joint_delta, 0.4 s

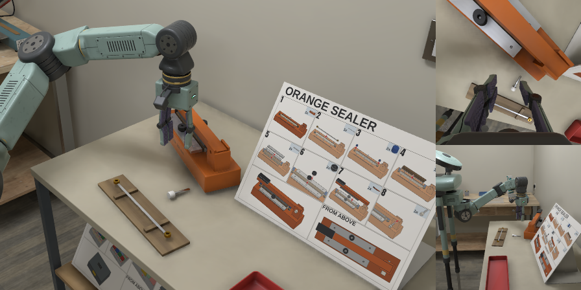R joints -31 115 72 96 62 104 90, 653 -184 967, 0 0 -100, 30 -95 0, 45. Torso joints 531. Base. Camera -86 -970 1630, 63 56 -53, 68 -73 3

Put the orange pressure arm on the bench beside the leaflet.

R502522531418503509417500 B500500500
